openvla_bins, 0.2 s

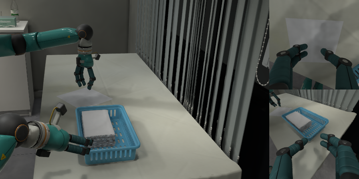R -149 139 802, 42 24 88, 85 23 -47, 33, tips 0 -26 145, 12 24 146, -12 24 146. L -220 -22 1355, -4 93 38, 71 29 -64, 36, tips 0 27 145, 12 -26 146, -12 -26 147. Camera 1315, 4 -92 -38

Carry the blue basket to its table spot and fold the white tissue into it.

128 128 128 128 128 128 68 128 128 128 128 128 128 128 128 128 127 133 129 128 128 128 72 128 128 128 128 128 128 128 128 128
